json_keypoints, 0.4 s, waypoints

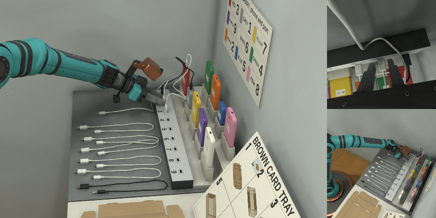R 905 106 55, 71 -49 -50, 57 83 0, 28. Base. Camera -72 -940 976, 57 60 -56, 74 -67 3
{"arm": {"points": [819.7, 164.7, 115.0, 891.9, 86.2, 55.2, 918.9, 125.6, 55.1]}, "base": [0.0, 0.0, 0.000]}

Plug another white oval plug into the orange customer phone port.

{"arm": {"points": [790.9, 185.1, 141.9, 848.5, 112.3, 61.4, 878.6, 155.7, 61.0]}}
